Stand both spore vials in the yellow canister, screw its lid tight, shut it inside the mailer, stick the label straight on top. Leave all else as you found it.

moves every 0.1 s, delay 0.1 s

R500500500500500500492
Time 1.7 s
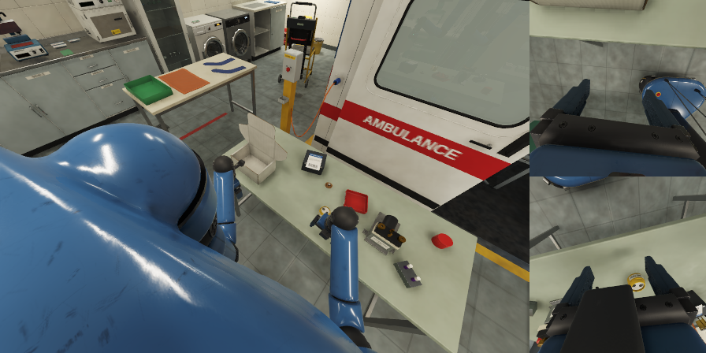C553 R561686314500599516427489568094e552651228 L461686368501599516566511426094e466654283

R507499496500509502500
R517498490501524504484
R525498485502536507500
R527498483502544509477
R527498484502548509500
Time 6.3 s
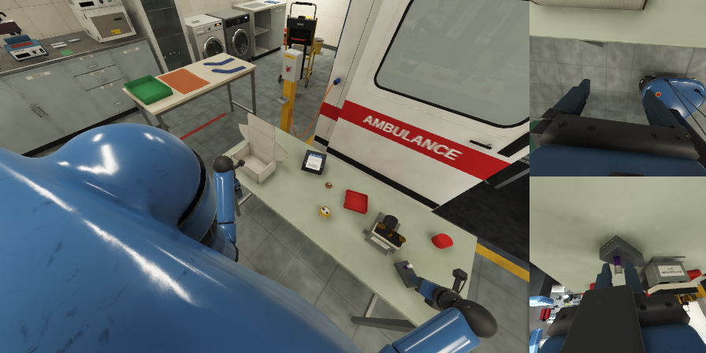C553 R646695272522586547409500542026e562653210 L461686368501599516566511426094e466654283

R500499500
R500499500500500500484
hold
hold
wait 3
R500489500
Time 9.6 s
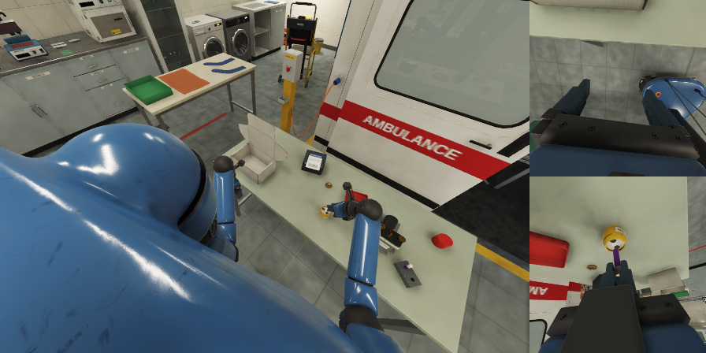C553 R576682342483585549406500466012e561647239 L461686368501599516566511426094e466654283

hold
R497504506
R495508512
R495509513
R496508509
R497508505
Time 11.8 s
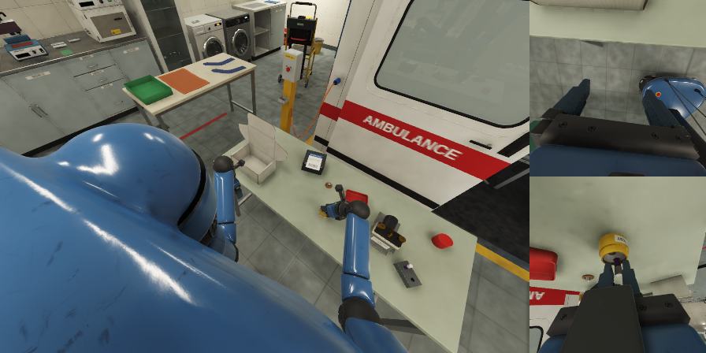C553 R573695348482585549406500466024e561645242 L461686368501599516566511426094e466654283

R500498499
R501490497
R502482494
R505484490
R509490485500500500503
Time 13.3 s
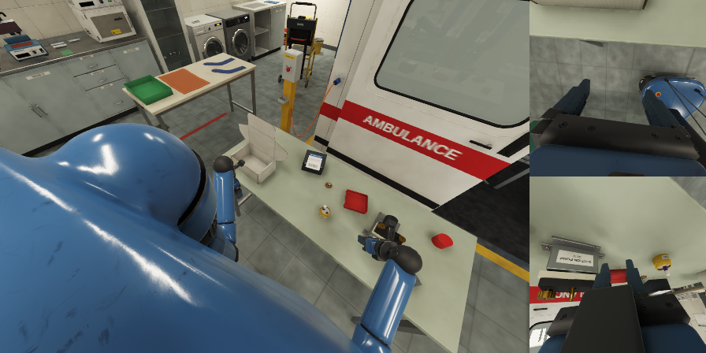C553 R607687305508586551401500516030e556654212 L461686368501599516566511426094e466654283

R546498461499517499500
R546497463499512499500
R545497467500507500500
R542497471500502500503
R532497477
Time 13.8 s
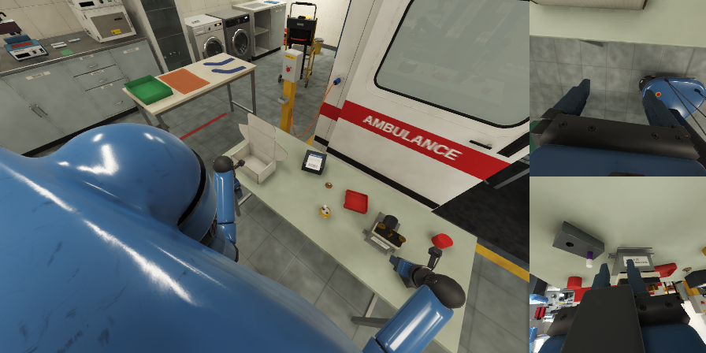C553 R632686284522585547409499542033e557654210 L461686368501599516566511426094e467654283

R521499485
R511500493
hold
hold
hold
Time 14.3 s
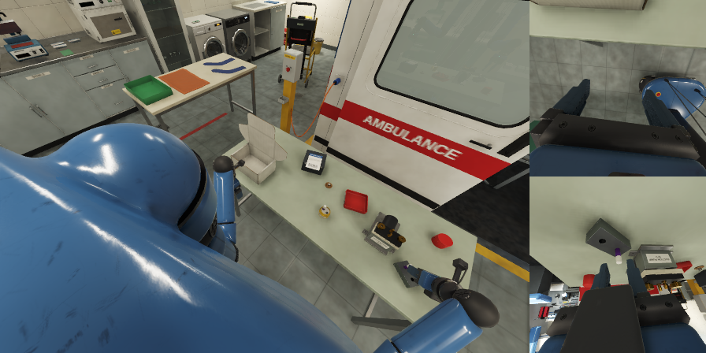C553 R642685277521586547409500542033e562653211 L461686368501599516566511426094e466654283

hold
hold
R502507504500500500495
R503514509500500500493
R504516510
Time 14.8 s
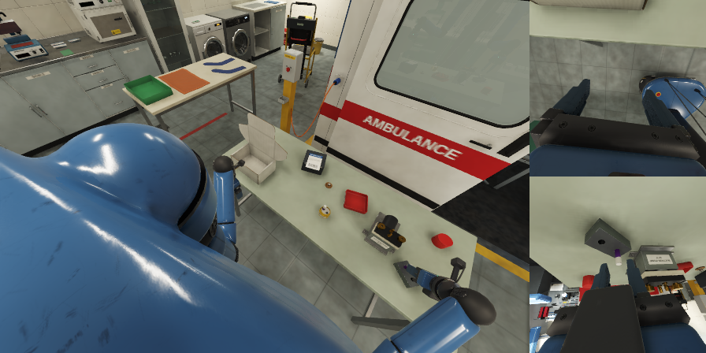C553 R643688278522586547409500542032e562653211 L461686368501599516566511426094e466654283

R504515509
R503513507
R503510505
R502505503
hold
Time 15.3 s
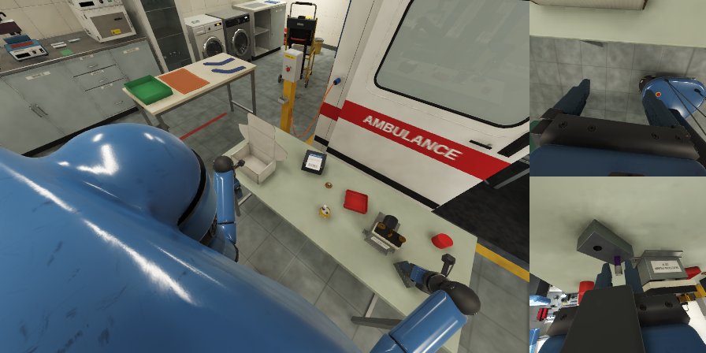C553 R644695283522586547409500542026e564653213 L461686368501599516566511426094e466654283

hold
R499499500500501500484
hold
hold
hold
hold
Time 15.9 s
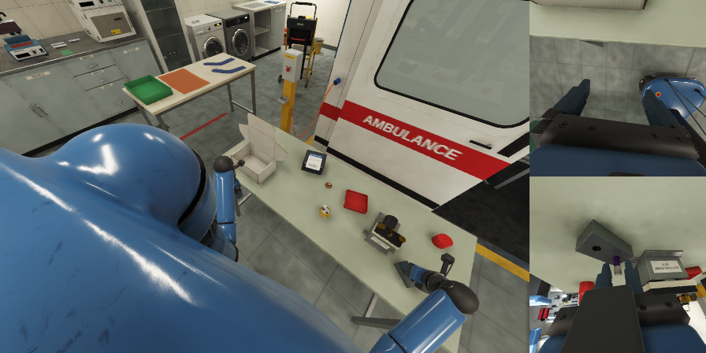C553 R644695283522586547410500543021e564653213 L461686368501599516566511426094e466654283

hold
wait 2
R500489500
R499478500
R492479502
R482484506500499500500
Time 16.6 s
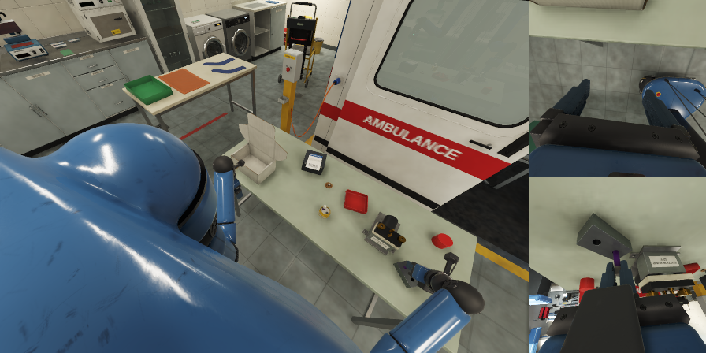C553 R644690283522586547410500543012e564653213 L461686368501599516566511426094e466654283

R467488513500496500500
R455491521500494500500
R449494526500490500500
R449496530500486500500
R451498533500484500500
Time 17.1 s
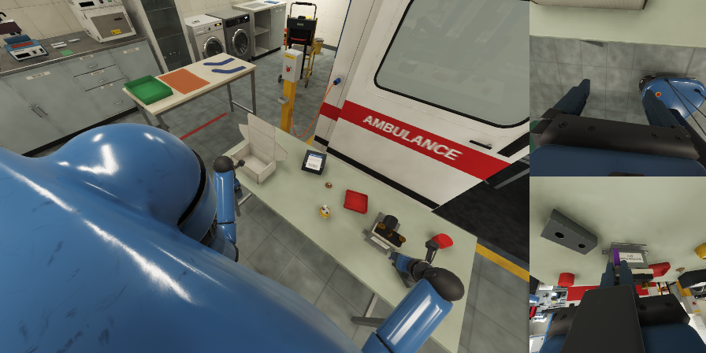C553 R625684291518586549406500534012e557654211 L461686368501599516566511426094e467654283

R453499536500483501500
R455500539501483501500
R457500541501484500500
R459500543500485500500
R460499544500487501500
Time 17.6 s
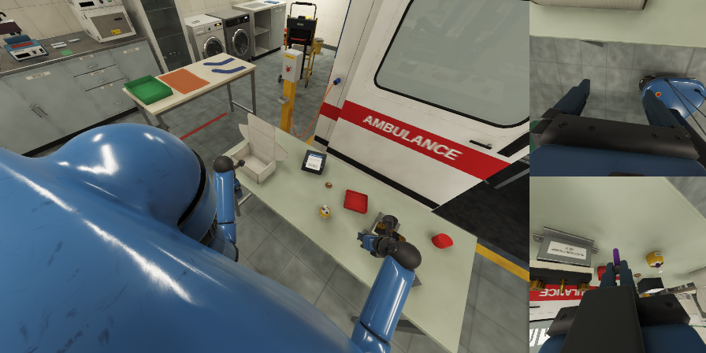C553 R599683312503586552400501504012e556653216 L461686368501599516566511426094e466654283

R461499543500492501500
R464498540
R472498531501499500500
R480498520
R490499510
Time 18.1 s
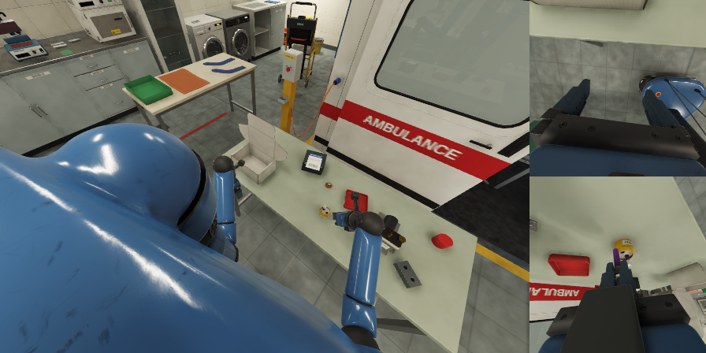C553 R579683333496586551400500491012e558650229 L461686367501599516566511426094e466654283

R497499503
hold
hold
hold
hold
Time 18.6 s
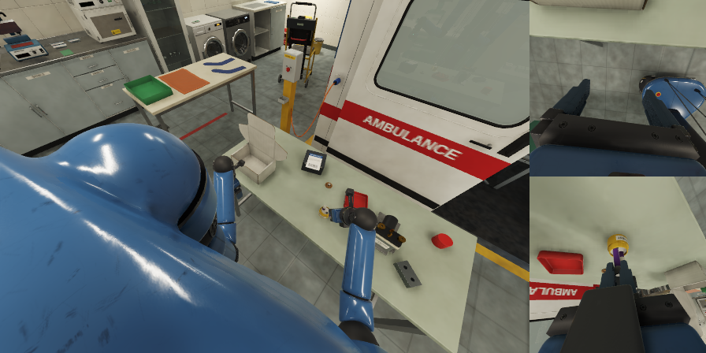C553 R576683336496585552400500491012e557650231 L461686368501599516566511426094e466654283

hold
R500504508
R500507515
R500508515
R500509512
R499508507
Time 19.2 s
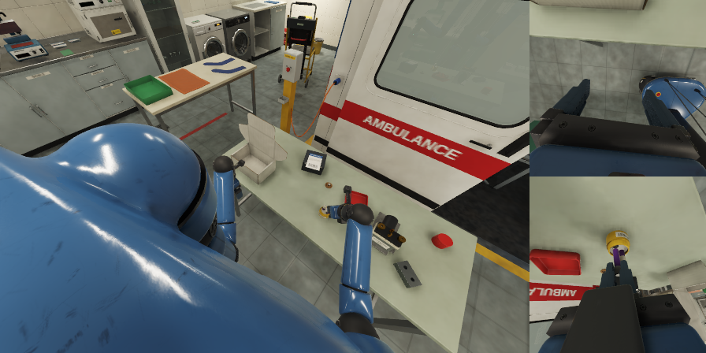C553 R576686341496585552400500491012e558649234 L461686368501599516566511426094e466654283

R499506503
R500506500
R500506499
R500504500
hold
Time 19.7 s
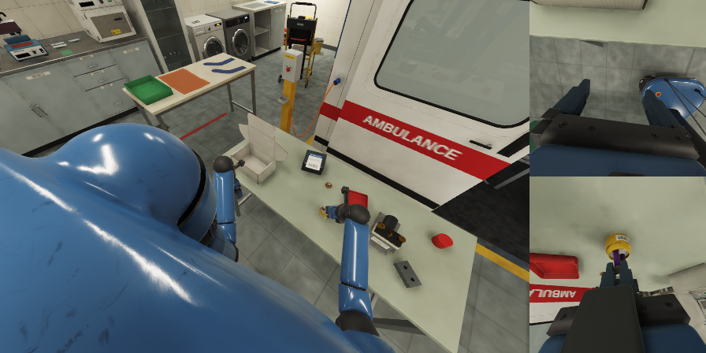C553 R576690343496585552400500491012e558648236 L461686368501599516566511426094e466654283

R500500500
hold
R500500499
R500505499
R500509500
R500510500
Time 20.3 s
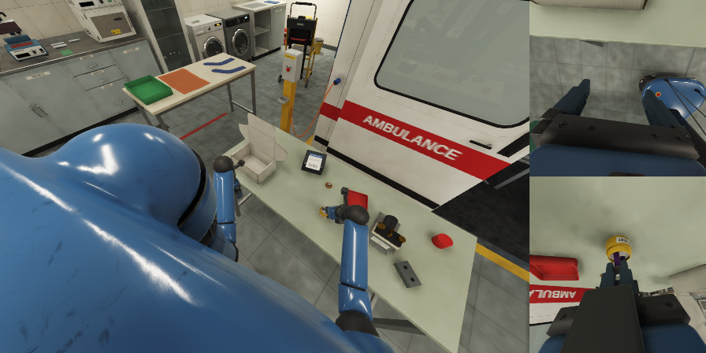C553 R576691343496586552400500491012e558648236 L461686368501599516566511426094e466654283

R500509500500500500512
R500506499
hold
R500500500
hold
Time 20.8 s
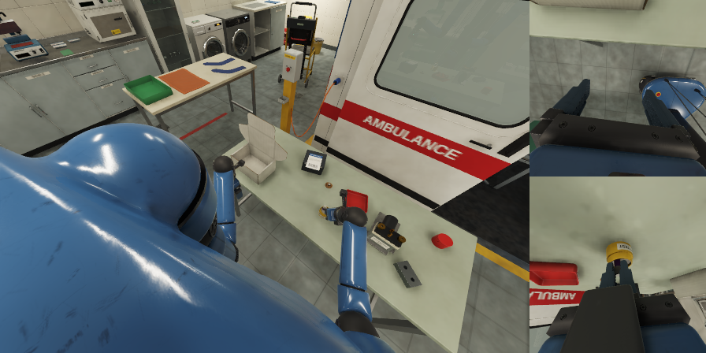C553 R576695343496586552400500491019e558648235 L461686368501599516566511426094e466654283

hold
R500498500 L498499500
R500489497 L490494499503498501500
R501480494 L481488498507495502500
R504481489 L469482497512491503500
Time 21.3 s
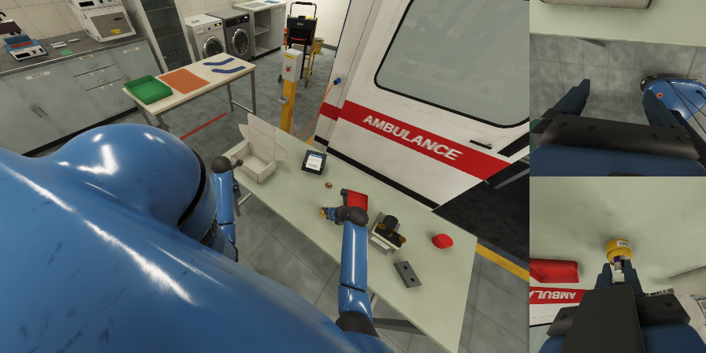C553 R576691342496585552400500491024e558648235 L458684367500598519568514428094e466654282

R509486483499499499500 L460477497517487505500
R519487472497494494500 L458476497518486505500
R529485462495487489500 L462478497516488504500
R535485456492480484500 L471483498512491504500
R539484455490476479500 L482489499507495503500
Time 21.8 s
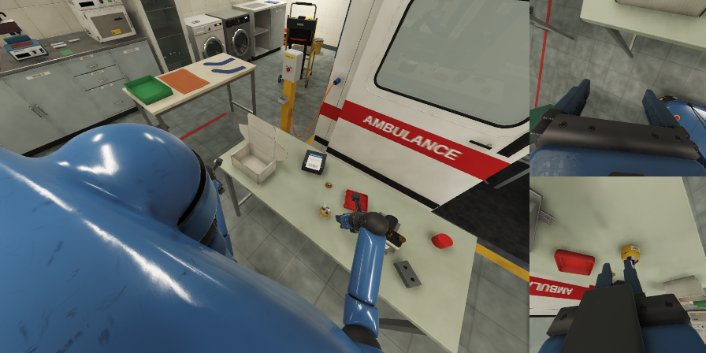C553 R587683327499588547403511477024e559650229 L438673366486588545579537452094e468654271

R542484456489473476500 L491495500
R544485458488471474500
R547487460487471474500 L500500500
R549488462488472474500
R551491463489473476500
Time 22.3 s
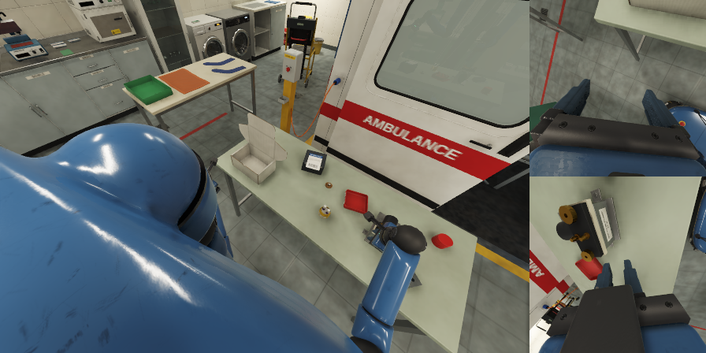C553 R611674304521592533441539429024e560652222 L434671366483586548580541456094e469654269

R552494464489475478500
R552496466491479480500
R551497466492482483500
R548497466493485486500
R543498469495489489500
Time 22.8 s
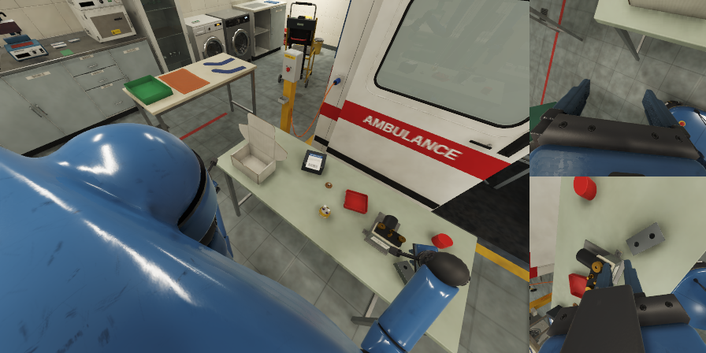C553 R638671285541586531491537408024e561653216 L434671366483586548580541456094e469654270

R533498475498494493500
R522497483
R511498491
R503500498499500500500
R500500500
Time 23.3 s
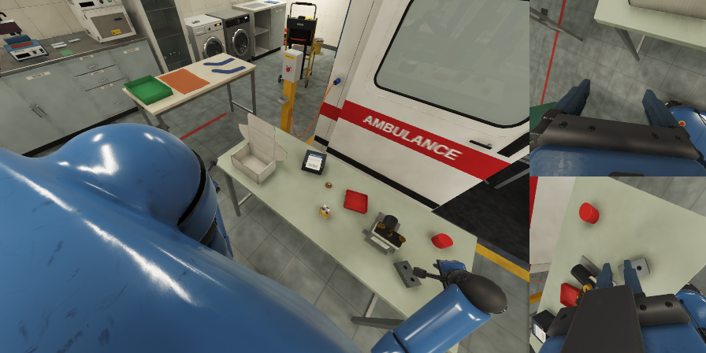C553 R651671275545583532502535406024e564653214 L434671366483586548580541456094e469654270

hold
hold
B503502500
B508504500
B513508499
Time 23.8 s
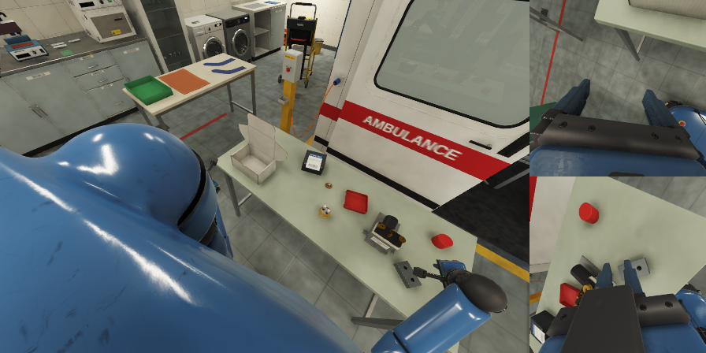C553 R651670275545583532502535406024e564653215 L434671366483586548580541456094e469654270

B519511498
B524514498
B528516499
B531518498
B534519498
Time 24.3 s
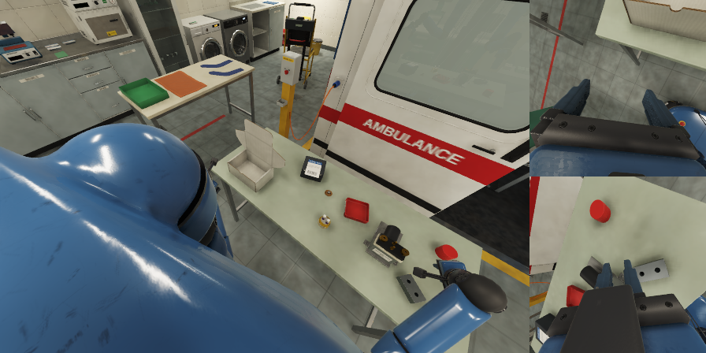C553 R651671275545583531502534406024e564652212 L434671366483586548580541456094e468654267

B536520498
B538521498
B539522497
B539522497
B537522497
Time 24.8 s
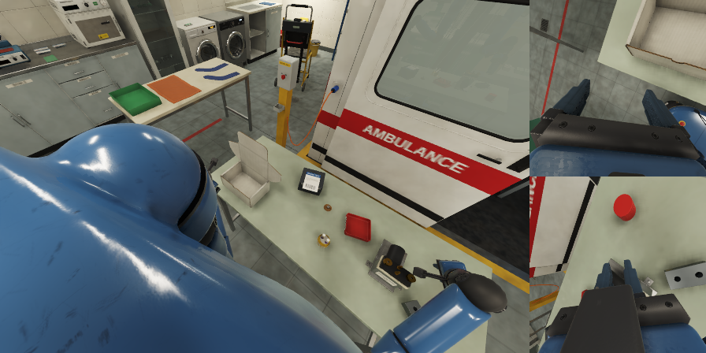C553 R651671275545583531502534406024e564652212 L434671366483586548580541456094e468654267

B536521498
B534520498
B530517498
B526515498
B523513499
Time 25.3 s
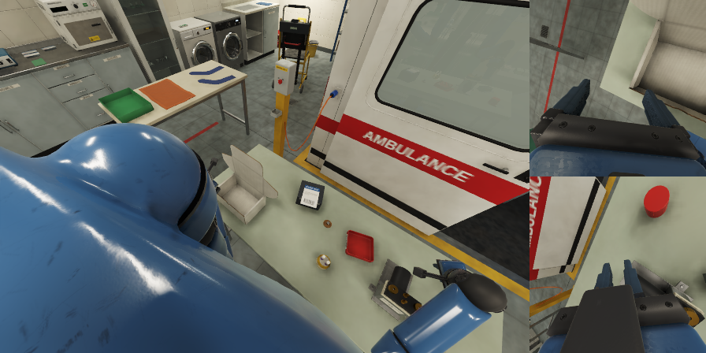C553 R651671274545583531502534406024e564652212 L434671365483586548580540455094e468654267

B518511499
B513507499
B507504499
hold
hold
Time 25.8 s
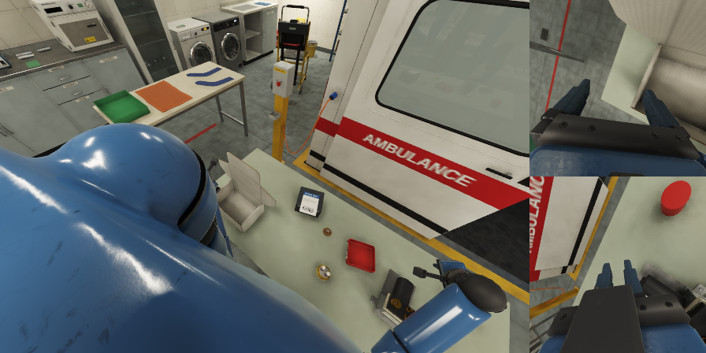C553 R651671274545584531502534406024e564652213 L434671365483586548580540455094e468654268

hold
hold
hold
hold
hold
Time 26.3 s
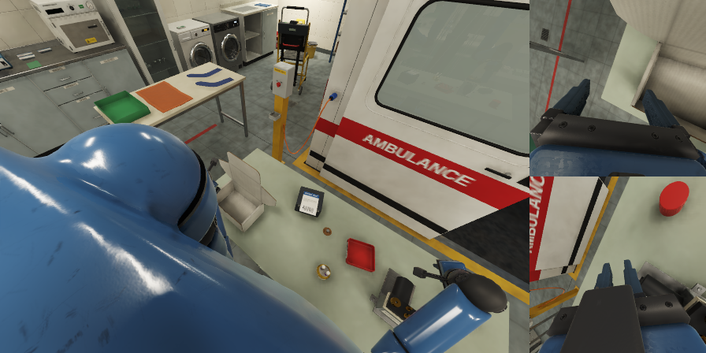C553 R651671275545583531502534406024e564652214 L434671366483586548580541456094e469654269

hold
hold
R511505491496492501514
R522511483492483503535
R532515476487473505500
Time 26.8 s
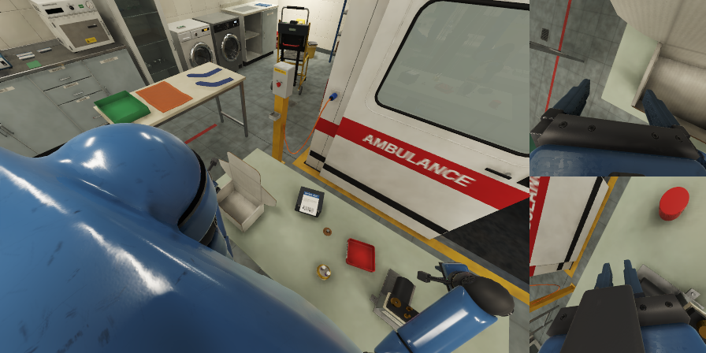C553 R655672272542585531509530405024e566652215 L434671366483586548580540456094e469654270

R537517471482465507540
R539514468480461508540
R539512467480460508532
R539512466480460507500
R537513468481462506500
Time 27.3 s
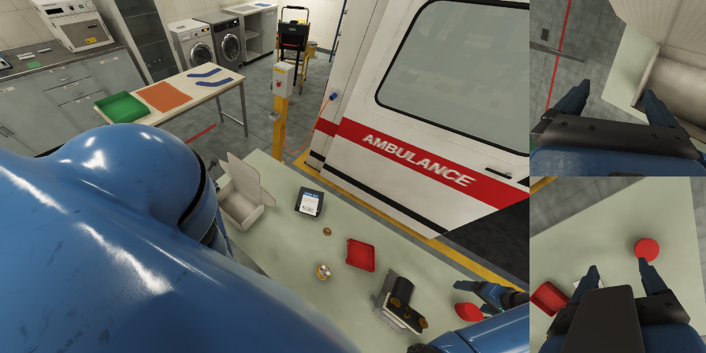C553 R675681256510598518568506427076e592642219 L434671366483586548580541456094e468654270

R526516477485472505500
R514518487490482503500
R505512494495491501500
R501503499
R499500500500500499500
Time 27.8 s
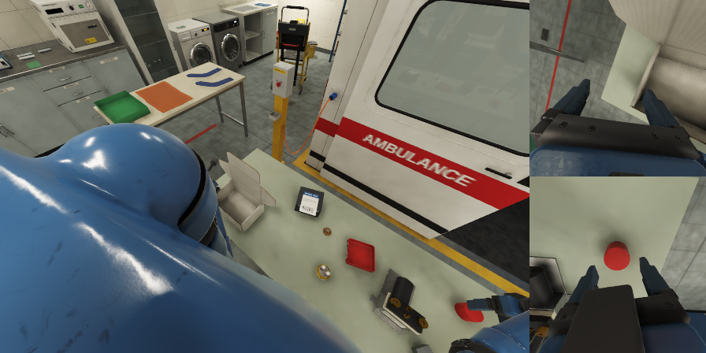C553 R685688246499600500591501458076e609629223 L434671366483586548580541456094e468654269

hold
hold
hold
R500510500
R499519499500500500497
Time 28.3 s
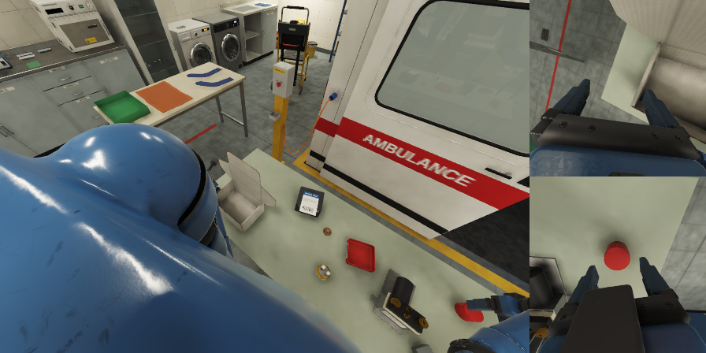C553 R686688247500600500591500458076e609629223 L434671366483586548580541456094e469654269

R498523499
R499522499
R500520500
R500516500
R500509500500500500497
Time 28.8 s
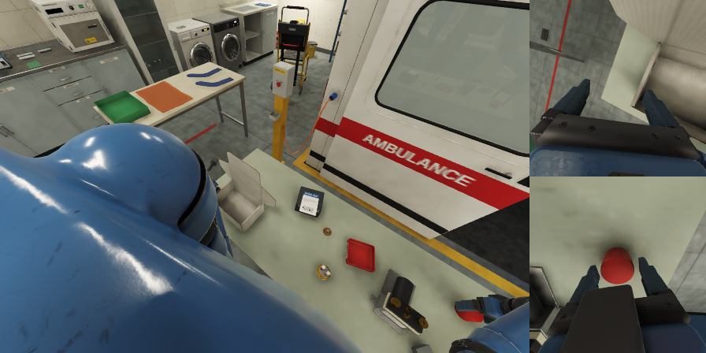C553 R685700246500600500591500458073e610629223 L434671366483586548580541456094e469654270

hold
hold
R500499500500500499460
R500499500500500500460
R499500500500500500460
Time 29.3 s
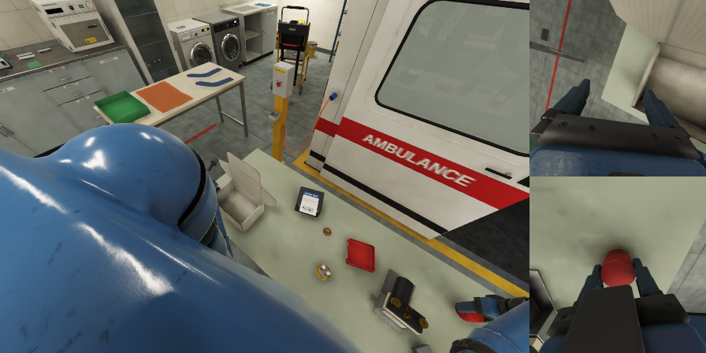C553 R685702246500600500591500458055e610629223 L434671366483586548580541456094e469654270

R500500500500500500490
R500500500500500500490
R500500500500500500490
hold
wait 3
R500486500
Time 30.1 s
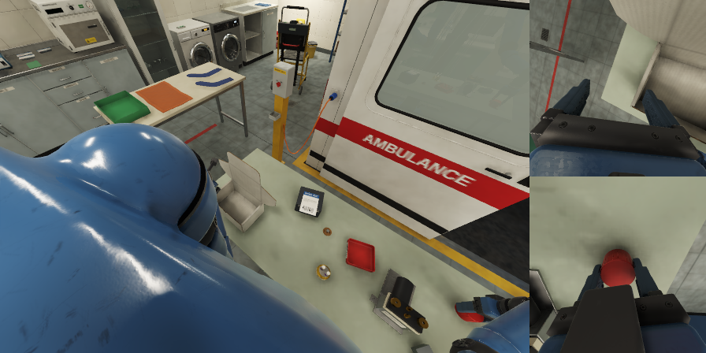C553 R685702246500600500591500458055e610629223 L434671366483586548580541456094e469654270

R498473500500500499500
R492474500502499494500
R486479499504499490500
R481482499505499486500
R476483500506498482500
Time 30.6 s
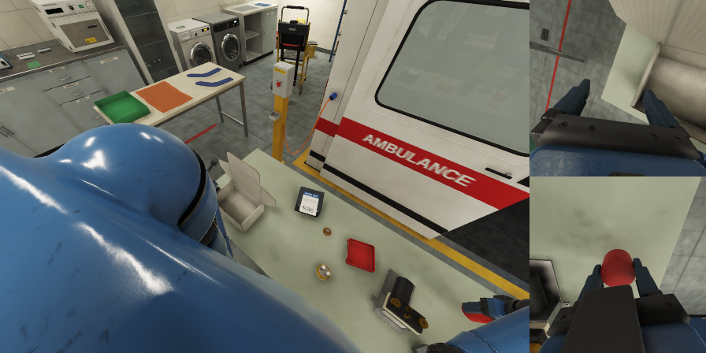C553 R681690246512599504590491458055e601637220 L434671366483586548580541456094e468654269

R471484499506498480500
R471484499506498481500
R475485500505498485500
R482489500504499490500
R492495499502500495500
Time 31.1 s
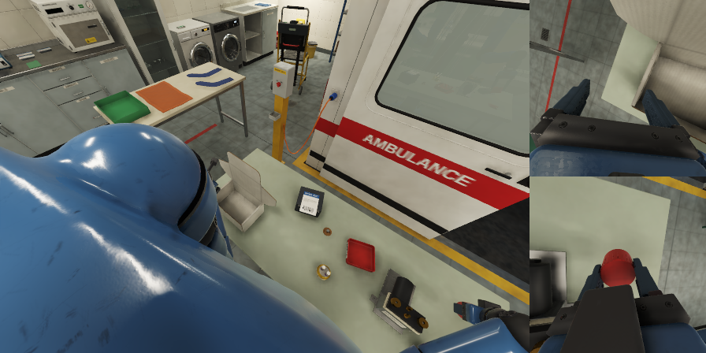C553 R667681246542589515585467459055e572651212 L434671366483586548580541456094e469654270

hold
hold
hold
R500498500 L500498500
R499493500e500493500 L499493500e500493500
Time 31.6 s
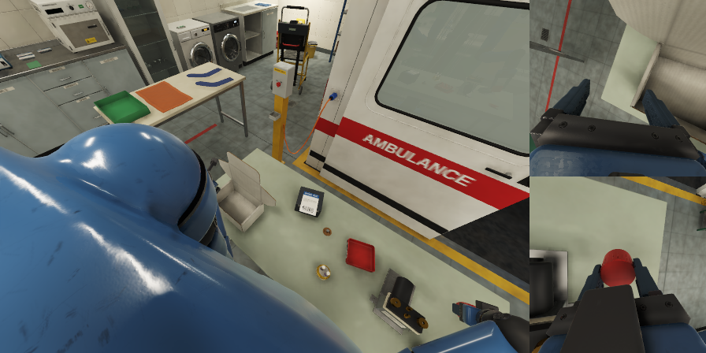C553 R666681246544588516584465459055e567652210 L434671366483586548580541456094e468654269

R500485500e500484500 L499485500e500484500
R500478500e501479500 L500478500e500479500
R500474500e502479501 L500474500e499479502
R500475500e501479500 L500475500e499480502
R500478500e501480500 L500478500e500480501
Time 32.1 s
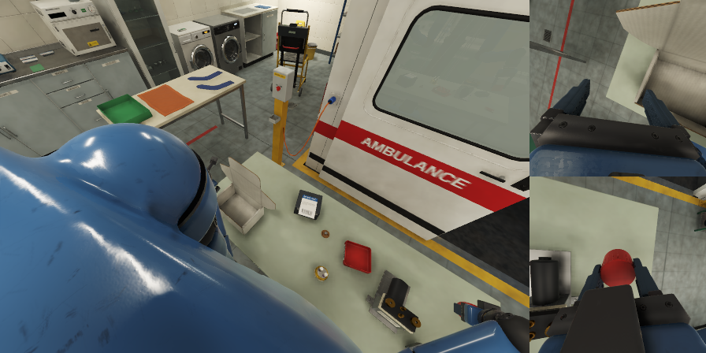C553 R666679246544588516584465459055e568653211 L434669366483586548580541456094e468655270

R500480500e500480500 L500480500e500480500
R500480500e500480500 L500481500e500480499
R500481500e499480500 L500481500e500480499
R500485500e498480499 L500484499e501480498
R499491500e498485499 L500491500e501484497
